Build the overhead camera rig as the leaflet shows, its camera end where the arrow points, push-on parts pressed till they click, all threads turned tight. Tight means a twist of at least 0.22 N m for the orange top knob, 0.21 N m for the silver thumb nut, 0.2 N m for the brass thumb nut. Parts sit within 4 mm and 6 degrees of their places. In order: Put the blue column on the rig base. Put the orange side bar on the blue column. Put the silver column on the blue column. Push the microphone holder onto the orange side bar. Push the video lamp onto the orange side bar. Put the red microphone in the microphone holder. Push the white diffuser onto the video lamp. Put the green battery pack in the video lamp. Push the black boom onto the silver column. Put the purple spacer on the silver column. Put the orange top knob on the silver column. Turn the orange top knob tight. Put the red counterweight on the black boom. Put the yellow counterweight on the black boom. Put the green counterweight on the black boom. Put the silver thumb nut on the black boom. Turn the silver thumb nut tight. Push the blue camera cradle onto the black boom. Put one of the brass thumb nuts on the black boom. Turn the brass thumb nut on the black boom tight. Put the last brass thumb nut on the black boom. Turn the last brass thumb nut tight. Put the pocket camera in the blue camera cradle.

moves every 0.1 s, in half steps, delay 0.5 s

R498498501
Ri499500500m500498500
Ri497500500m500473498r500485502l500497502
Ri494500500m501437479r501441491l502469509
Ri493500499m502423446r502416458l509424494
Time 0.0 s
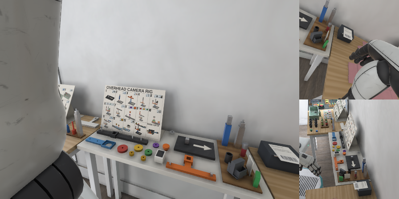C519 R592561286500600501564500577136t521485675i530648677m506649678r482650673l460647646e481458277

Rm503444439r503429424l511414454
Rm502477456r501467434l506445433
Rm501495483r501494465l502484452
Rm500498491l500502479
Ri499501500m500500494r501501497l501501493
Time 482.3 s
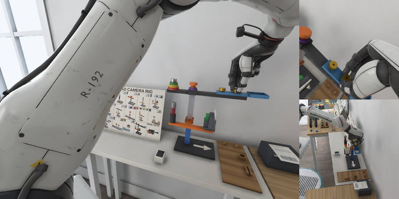C519 R592530393500600503511497599013t526546676i531585678m506577677r486559588l470557580e503471307

Rt487499500i510492500m509509500
Rt486501500i509490500m510509500
Rt491504500i504491500m508504500
Rt498510499i498492499m504496499
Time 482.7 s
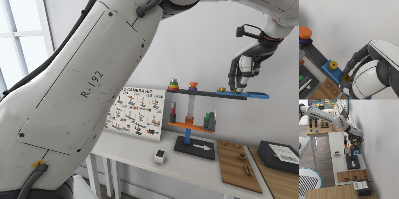C519 R592530393500600504511497599018t528544676i531588678m501578677r486559588l470557580e503471307

Rt504516497i493491497m501490497
Rt506517496i493492497m500489497
Rt509514497i495495498m499489497
Rt510514497i496495498m498490497
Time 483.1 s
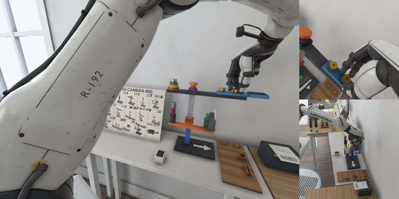C519 R592530393500600504511496599020t514543676i542580678m510589678r486559588l470557580e503471307

Ri495496498m496490497
Rt510515495i494496497m495489496
Rt510516495i494495497m495489497
Rt510517495i494494497m496488497
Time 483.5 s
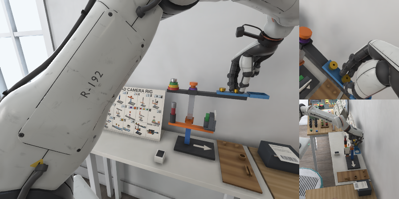C519 R592530393500600504511497599011t513548676i539576678m514585677r486559588l470557580e503471307

Ri494494497m497488497
Rt507518495i494493497m498488497
R497500500
Rt503501499i499501499m497500500
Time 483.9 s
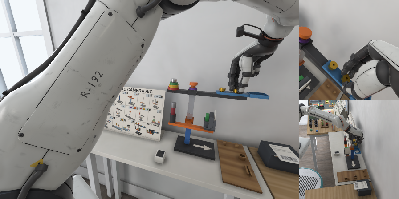C519 R592530393500600503511497599014t517547677i536580678m511583678r486559588l470557580e503471307

Rt502498499i502503499m495503500
Rt500497499i503502499m496504500
Rt496497499i506499499m500507500
Rt489499500i509494500m506509500
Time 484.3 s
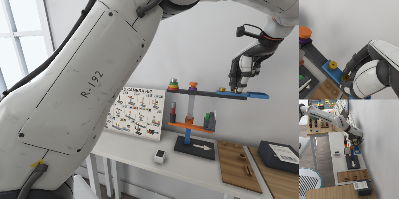C519 R592530393500600503511497599014t525546677i530585679m506577678r486559588l470557580e503471307

Rt486501500i510491500m510509500
Rt488503500i506490500m509506500
Rt496507499i500492499m506499499
Rt502513498i495491498m502493498
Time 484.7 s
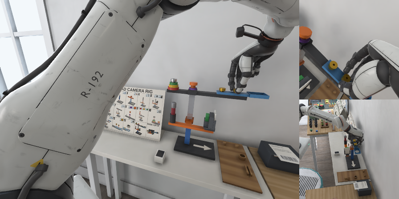C519 R592530393500600503511497599019t528543676i531588678m501579677r486559588l470557580e503471307

Rt506517497i493491498m501489498
Rt509515497i494494498m499488497
Ri495495498m498489497
Rt510515496m496489496
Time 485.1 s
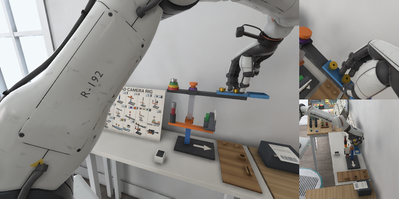C519 R592530393500600504511497599018t513544676i542578678m512589677r486559588l470557580e503471307

Rt510516496i495495497m495489496
Rt511516495i494495497m495488496
Rt510517495i493495497m495487497
Rt509518495i494494497m496487497
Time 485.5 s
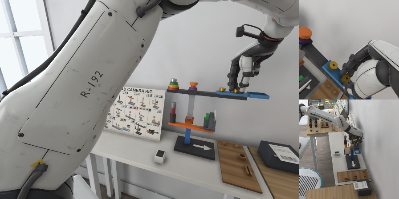C519 R592530393500600504511496599013t514547676i538577678m515585678r486559588l470557580e503471307

Rt507519495i495492496m497488497
Ri496491496
Rt502502499i498500499m498500500
Rt501498499i501502499m496503500
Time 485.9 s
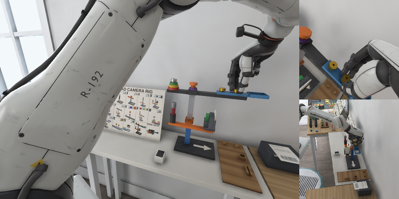C519 R592530393500600504511497599015t520546677i535582679m510582678r486559588l470557580e503471307

Rt501497499i502502499m495503500
Rt498497499i505500499m498505500
Rt492498500i508496500m504508501
Rt486499500i510492500m509510500
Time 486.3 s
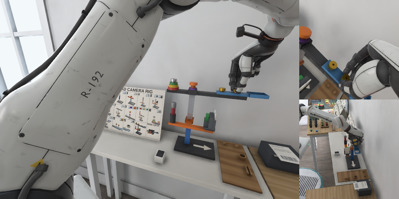C519 R592530393500600503511497599013t527547677i530586679m505576677r486559588l470557580e503471307

Rt486501500i508490500m510508500
Rt492505500i503492500m507502500
Rt500511499i497492499m504495499
Rt505517497i493491497m501489497
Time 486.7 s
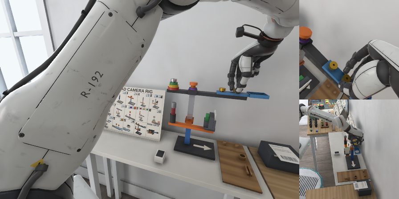C519 R592530393500600503511497599018t528544676i532588677m501579677r486559588l470557580e503471307

Rt509515497i494493498m499488496
Ri495494498
Rt510515497i495495498m497490497
Rt508516496i494494497m496490497
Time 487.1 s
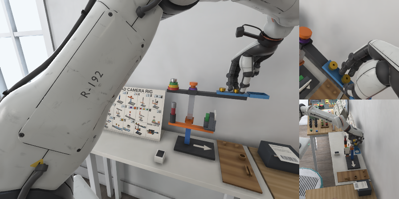C519 R592530393500600504511497599016t512545676i542577678m512588678r486559588l470557580e503471307

Rt508516495i494495497m496490497
Rt508517495i494494497m496489497
Rt508517494i494493496m497489497
Ri494493496m497489497
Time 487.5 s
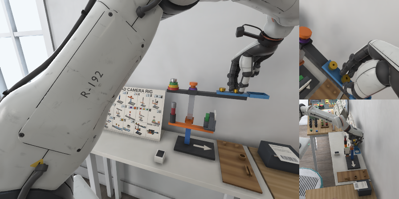C519 R592530393500600503511497599013t516547677i539578678m514584677r486559588l470557580e503471307

Rt505518494i495492496m498490497
Rt502502499i497500499m497499500
Rt501499500i500502500m496501501
Rt502497500i502503500m495503501
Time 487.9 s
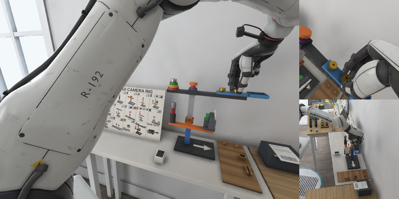C519 R592530393500600503511497599014t521546677i535582679m509581677r486559588l470557580e503471307

Rt500497500i503502500m497504501
Rt494497499i507498499m502507500
Rt488499500i509493500m507509500
Rt485501500i509490500m510509500
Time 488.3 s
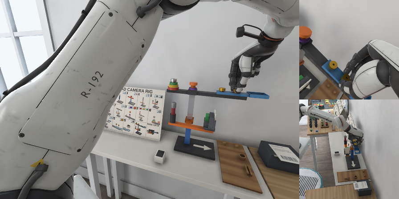C519 R592530393500600503511497599014t527546676i529586678m505576677r486559588l470557580e503471307

Rt490503500i505491500m509505500
Rt497509499i499492499m505498499
Rt504515497i494491497m502491497
Rt506517496i493491497m500489497
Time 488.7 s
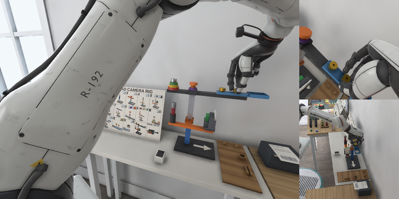C519 R592530393500600504511497599020t527543676i533588678m502581678r486559588l470557580e503471307

Rt509514497i495494498m499489497
Ri496495498m497490497
Rt510515497i495496498m496490497
Rt509515495i494496497m496490496
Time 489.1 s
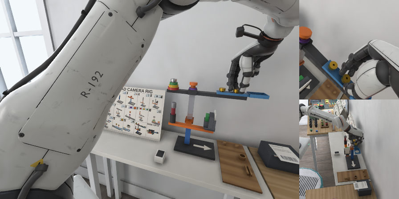C519 R592530393500600504511497599015t513546676i542577678m513588678r486559588l470557580e503471307

Rt510516495i494495497m496489497
Rt509516495i494494497m496488497
Rt509517495i494494497m496488497
Rt508518495i494493497m497488497
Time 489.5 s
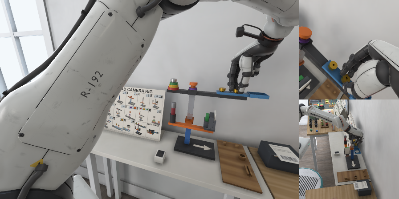C519 R592530393500600504511497599012t516547677i538577678m513584678r486559588l470557580e503471307

Ri496493496
Rt506501499i499502499m498498499
Rt506498499i501505499m496501499
Rt505497500i502504500m496502500
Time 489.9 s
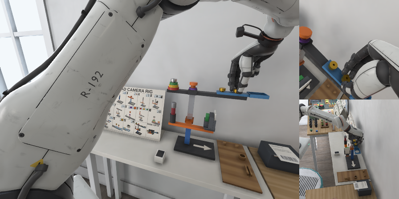C519 R592530393500600503511497599014t520546676i534582678m509581678r486559588l470557580e503471307

Rt498497500i505501500m499505500
Rt491498500i508495500m505508500
Rt486500500i510491500m510509500
Rt487502500i507490500m510507500
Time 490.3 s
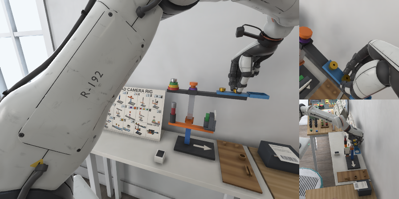C519 R592530393500600503510497599015t525545677i530586678m504578678r486559588l470557580e503471307

Rt494506499i502492499m506501499
Rt501513498i496492498m503494498
Rt506517497i493491498m501489498
Rt509515497i494493498m499488497
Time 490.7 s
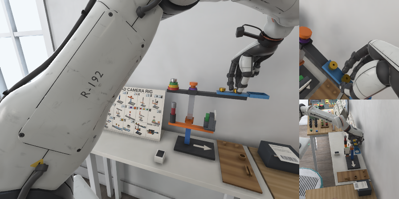C519 R592530393500600504511497599021t522543676i537586678m505584678r486559588l470557580e503471307

Ri495494498
Rt510515496i495494497m496490496
Rt511515495i495495497m496489496
Rt512516495i494495497m495489496
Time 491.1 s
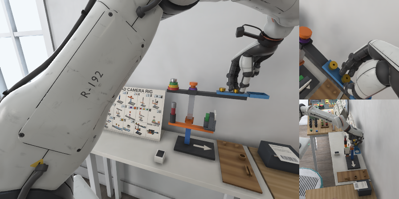C519 R592530393500600504511497599014t513547676i541577677m513587677r486559588l470557580e503471307

Rt513516495i494495497m495488497
Rt513517495i494495497m495488497
Rt513517495i494494497m497488497
Rm498490497
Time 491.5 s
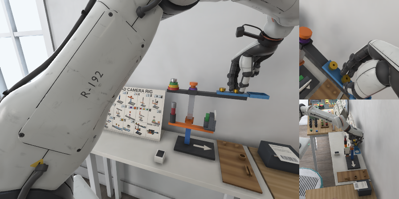C519 R592530393500600504510496599013t513547676i538578678m514585678r486559588l470557580e503471307

Rt509514497m499494499
Rt509508498i499496498m498498499
Rt511499500i501502499m496502500
Rt512497500i501504499m496503500
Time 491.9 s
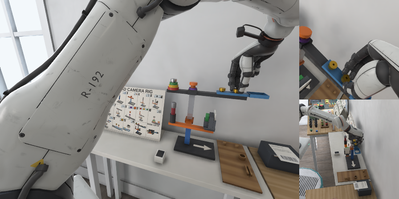C519 R592530393500600504510496599013t516547676i533583678m508579677r486559588l470557580e503471307

Rt509497500i502502500m497504501
Rt499498500i504500501m501505501
Rt495498500i505498500m503505500
Rt494499500i505497500m504505500
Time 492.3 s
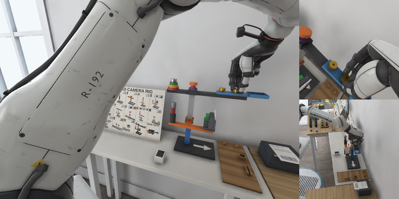C519 R592530393500600504510497599013t517547676i530585678m504576677r486559588l470557580e503471307

Rt501500500i499501500m499500500
Rt499499500i497504500m503506500r500498504l500499502
Rt498499500i497505500m504507500r500497505l501498504
Rt497501500i499498500m506500500r500498505l500498505
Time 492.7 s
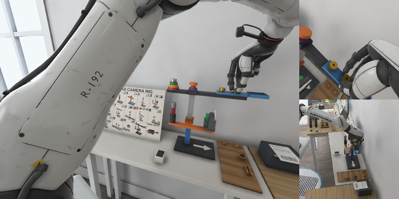C519 R592530393500600504511496599019t527543676i533588678m501580678r486559588l470557580e503471307

R499498498497500500500t498505500
R499498498494500499500i500495500l500500501
R499498498494500499500i500495500m500495500
Rt500498500i500495500m500499500
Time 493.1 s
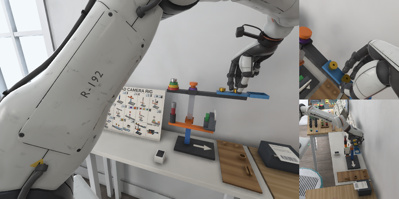C519 R592530393500600504511497599024t524542676i534589678m505586678r486558590l470557581e503471307

Rt500503499i500499499m500498499
Rt502518495i499493497m499492496r500501498l501500498
Rt503531489i498488495m499486493r500500496l501501496
Rt502527491i498488496m499488494r500500496
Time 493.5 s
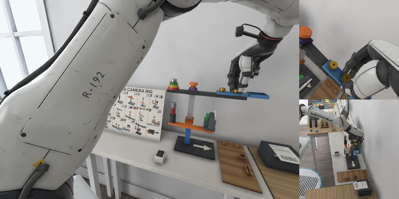C519 R592530393500600501511499599020t521545676i533586678m509585678r486557594l469555585e503472307

Rt502524492r500500496l501501496
R497496500500510500500t502527490i497486495m499487494r500500496l501501497
R497496500500520500500t503531489i497484495m500486494r500500496l501501497
R497496500502526499500t503534486i496482493m500485493r499501496l500501497
